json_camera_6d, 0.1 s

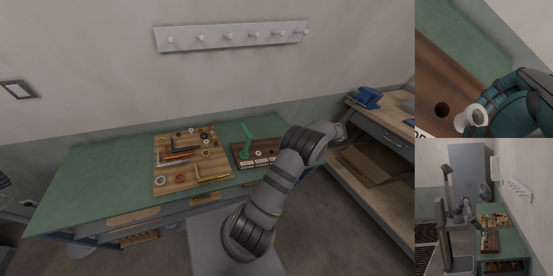R 483 30 749, 0 68 73, 0 -73 68, 25, tips 12 20 104, 17 58 105, 4 57 105. Base. Camera 688, 0 -68 -73
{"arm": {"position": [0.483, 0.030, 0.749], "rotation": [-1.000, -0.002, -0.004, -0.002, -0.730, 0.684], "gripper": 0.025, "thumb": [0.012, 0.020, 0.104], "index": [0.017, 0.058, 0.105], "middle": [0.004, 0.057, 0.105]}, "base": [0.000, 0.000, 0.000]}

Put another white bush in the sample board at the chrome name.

{"arm": {"position": [0.535, 0.017, 0.774], "rotation": [-0.984, -0.130, 0.125, 0.180, -0.724, 0.665], "gripper": 0.010, "thumb": [0.013, 0.035, 0.100], "index": [0.017, 0.048, 0.102], "middle": [0.003, 0.051, 0.103]}, "base": [0.000, 0.000, 0.000]}
